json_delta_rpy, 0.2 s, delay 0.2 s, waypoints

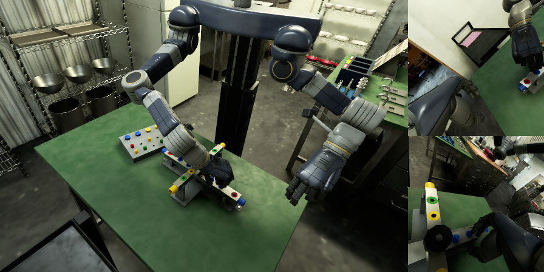R 431 146 938, -3 3 -100, -58 81 4, 24, tips 15 27 124, 24 67 125, 6 67 126, -10 41 64, -22 40 58. L 442 377 1058, 0 -1 -100, -94 35 -1, 37, tips 15 -21 125, 23 -72 125, 6 -73 125, -10 -40 66, -21 -39 60. Base. Camera 881 301 1527, -69 -33 -64, -48 88 6

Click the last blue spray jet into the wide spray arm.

{"right": {"position": {"x": 0.6, "y": -1.1, "z": -8.9}, "rotation": {"roll": 0.5, "pitch": -0.2, "yaw": 0.0}, "grip": 0.27, "thumb": {"thumb_x": 0.1, "thumb_y": -0.1, "thumb_z": 0.0}, "index": {"index_x": 0.0, "index_y": 0.4, "index_z": 0.2}, "middle": {"middle_x": 0.0, "middle_y": 0.9, "middle_z": 0.1}, "ring": {"ring_x": 0.0, "ring_y": -0.1, "ring_z": 0.8}, "little": {"little_x": 1.0, "little_y": -0.1, "little_z": 1.2}}, "left": {"position": {"x": -0.1, "y": -0.4, "z": 0.2}, "rotation": {"roll": 0.4, "pitch": -0.1, "yaw": -0.4}, "grip": 0.39, "thumb": {"thumb_x": 0.0, "thumb_y": 0.5, "thumb_z": 0.0}, "index": {"index_x": 0.0, "index_y": -0.1, "index_z": 0.0}, "middle": {"middle_x": 0.0, "middle_y": -0.5, "middle_z": 0.9}, "ring": {"ring_x": -0.1, "ring_y": 0.1, "ring_z": -0.4}, "little": {"little_x": 0.3, "little_y": 0.1, "little_z": 0.0}}, "base": {"forward": 0.4, "left": 0.1, "turn_left": 0.0}}
